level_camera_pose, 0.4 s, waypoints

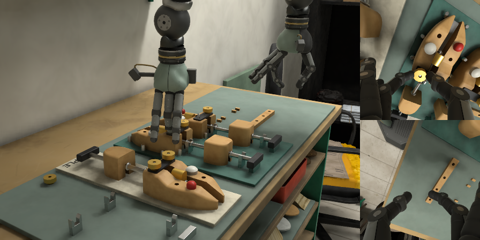R 304 283 1079, 0 100 -1, -100 0 2, 31, tips 0 -25 145, 23 102 130, 0 23 146, -23 103 129. L -17 330 878, 0 100 0, 17 0 99, 20, tips 0 20 145, 23 -86 142, 0 -18 146, -23 -79 145. Base. Camera 1320, 0 34 94, 100 -1 0
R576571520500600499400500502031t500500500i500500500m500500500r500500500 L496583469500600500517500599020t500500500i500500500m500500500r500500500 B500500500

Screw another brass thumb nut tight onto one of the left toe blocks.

R576571520500600499400500502030i500499500 L496583470499600500589500545005t500489496m500515494
